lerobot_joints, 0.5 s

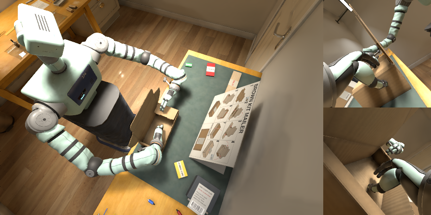R joints 52 30 -31 75 123 -88 -41, 516 -47 874, -4 33 -94, -11 94 33, 29, tips 13 19 105, 18 61 105, 4 60 105. L joints 45 36 -23 80 143 -91 -38, 490 91 924, -17 -59 -79, -2 80 -60, 48, tips 10 -9 105, 17 -68 105, 4 -70 105. Torso joints 233. Base. Camera 668 -246 1734, -21 37 -91, 94 35 -7
{"right_j1.pos": 52.2, "right_j2.pos": 29.9, "right_j3.pos": -31.5, "right_j4.pos": 75.1, "right_j5.pos": 123.4, "right_j6.pos": -88.0, "right_j7.pos": -40.6, "right_grip.pos": 36, "right_thumb_x.pos": 13.2, "right_thumb_y.pos": 18.6, "right_thumb_z.pos": 104.6, "right_index_x.pos": 17.5, "right_index_y.pos": 60.8, "right_index_z.pos": 105.4, "right_middle_x.pos": 3.5, "right_middle_y.pos": 60.4, "right_middle_z.pos": 105.0, "left_j1.pos": 44.8, "left_j2.pos": 35.6, "left_j3.pos": -23.4, "left_j4.pos": 79.5, "left_j5.pos": 142.9, "left_j6.pos": -90.7, "left_j7.pos": -38.0, "left_grip.pos": 59, "left_thumb_x.pos": 10.2, "left_thumb_y.pos": -8.5, "left_thumb_z.pos": 104.5, "left_index_x.pos": 17.3, "left_index_y.pos": -67.7, "left_index_z.pos": 105.5, "left_middle_x.pos": 3.6, "left_middle_y.pos": -70.0, "left_middle_z.pos": 104.9, "t1.pos": 233.0, "forward.pos": 0.0, "left.pos": 0.0, "turn_left.pos": 0.0}

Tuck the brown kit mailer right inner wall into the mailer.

{"right_j1.pos": 51.5, "right_j2.pos": 29.1, "right_j3.pos": -31.3, "right_j4.pos": 73.8, "right_j5.pos": 123.4, "right_j6.pos": -87.9, "right_j7.pos": -42.2, "right_grip.pos": 53, "right_thumb_x.pos": 11.2, "right_thumb_y.pos": 5.6, "right_thumb_z.pos": 104.6, "right_index_x.pos": 17.7, "right_index_y.pos": 61.0, "right_index_z.pos": 105.4, "right_middle_x.pos": 3.3, "right_middle_y.pos": 61.0, "right_middle_z.pos": 104.6, "left_j1.pos": 64.9, "left_j2.pos": 32.2, "left_j3.pos": -44.0, "left_j4.pos": 56.3, "left_j5.pos": 155.7, "left_j6.pos": -115.2, "left_j7.pos": -18.0, "left_grip.pos": 50, "left_thumb_x.pos": 11.9, "left_thumb_y.pos": -15.1, "left_thumb_z.pos": 104.5, "left_index_x.pos": 17.3, "left_index_y.pos": -65.3, "left_index_z.pos": 105.5, "left_middle_x.pos": 3.8, "left_middle_y.pos": -66.3, "left_middle_z.pos": 104.9, "t1.pos": 232.2, "forward.pos": -0.1, "left.pos": 0.2, "turn_left.pos": 0.0}
